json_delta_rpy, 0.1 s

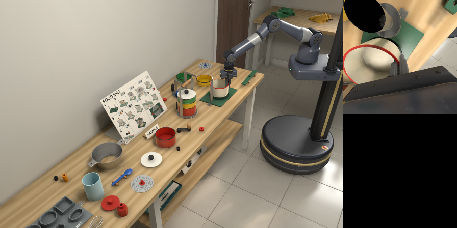R 626 262 72, 0 1 -100, -95 -31 0, 3. Base. Camera 688 2139 1182, 15 -80 -59, -99 -15 -5

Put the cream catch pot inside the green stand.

{"arm": {"position": {"x": -0.3, "y": 0.5, "z": -4.0}, "grip": 0.00}}
